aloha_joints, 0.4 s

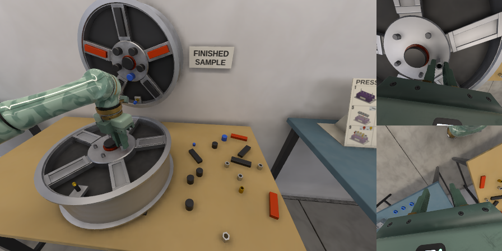R joints 115 84 -77 116 162 -146 94, 391 -421 282, 1 0 -100, 0 100 0, 50. L joints 93 73 -71 109 134 -125 -100, 463 389 189, 0 0 -100, 1 -100 0, 18. Torso joints 237. Base. Head 21 34. Camera 193 32 529, 77 30 -56, 37 -93 0
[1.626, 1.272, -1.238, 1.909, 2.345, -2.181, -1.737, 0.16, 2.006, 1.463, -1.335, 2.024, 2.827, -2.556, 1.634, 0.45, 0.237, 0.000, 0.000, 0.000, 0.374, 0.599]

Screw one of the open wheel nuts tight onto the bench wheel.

[1.568, 1.257, -1.167, 1.904, 2.363, -2.234, -2.470, 0.30, 2.008, 1.463, -1.335, 2.024, 2.830, -2.559, 1.637, 0.45, 0.236, 0.000, 0.000, 0.000, 0.375, 0.601]
